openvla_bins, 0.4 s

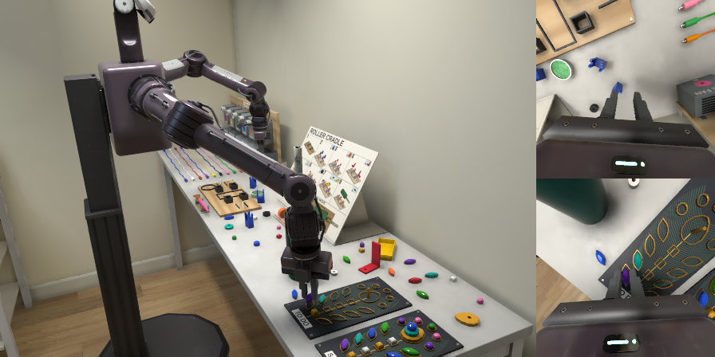R 100 276 1061, 12 85 51, 94 7 -33, 13. L -27 -96 1908, 5 94 33, 5 -33 94, 28. Base. Camera 1460, -5 -94 -33

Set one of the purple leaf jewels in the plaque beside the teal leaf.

129 132 130 128 128 128 0 128 128 128 128 128 128 65 128 128 128
